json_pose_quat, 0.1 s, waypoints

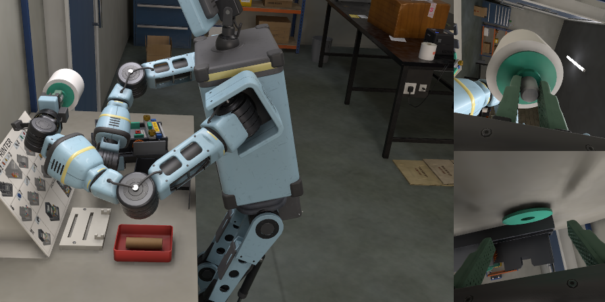R 436 -124 48, 14 -84 -53, 99 16 0, 94. L 537 73 371, -1 -99 11, 0 11 99, 22. Base. Camera 173 1577 959, -8 -90 -44, -100 6 7
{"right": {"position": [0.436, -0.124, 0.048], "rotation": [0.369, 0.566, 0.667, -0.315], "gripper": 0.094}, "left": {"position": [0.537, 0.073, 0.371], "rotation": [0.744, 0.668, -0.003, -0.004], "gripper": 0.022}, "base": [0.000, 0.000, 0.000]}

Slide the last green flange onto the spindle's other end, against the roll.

{"right": {"position": [0.435, -0.144, 0.038], "rotation": [0.370, 0.566, 0.666, -0.314]}, "left": {"position": [0.537, 0.072, 0.373], "rotation": [0.750, 0.661, -0.003, -0.003], "gripper": 0.000}}
